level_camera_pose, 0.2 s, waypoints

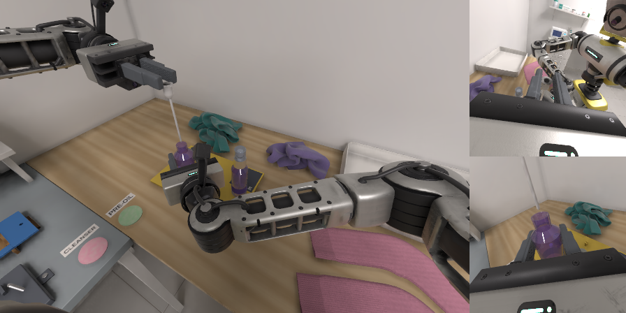R -121 288 321, -42 14 90, 91 1 43, 43. L -119 106 310, 86 14 -49, -49 0 -87, 21. Base. Head 15 42. Camera 1291, 0 67 74, 100 0 0
R470572330458514590591501543043 L470526328586514451451500413021 B500500500 E500500

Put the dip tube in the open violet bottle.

R470572330458514590590501543033 L470528328586514451451500413019 E500499
